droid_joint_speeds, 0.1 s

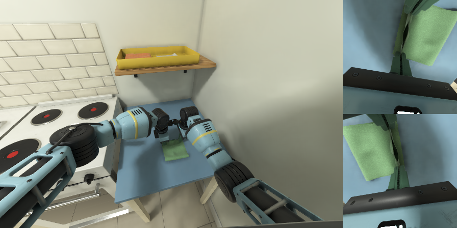R joints 62 -4 -21 62 19 -99 -80, 583 -80 838, 4 15 -99, 97 21 7, 2. L joints 92 6 -96 59 81 -72 -24, 563 17 837, 3 -7 -100, -98 -20 -2, 2. Torso joints 473. Base. Head -3 40. Camera 153 -4 1403, 76 -4 -64, -5 -100 0

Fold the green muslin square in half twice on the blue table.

[0.01, 0.00, 0.00, -0.04, 0.00, 0.03, -0.01, 0.97, -0.01, -0.01, 0.00, -0.03, 0.00, 0.01, -0.02, 1.00, 0.000, 0.000, 0.000, 0.00, 0.00, 0.00]
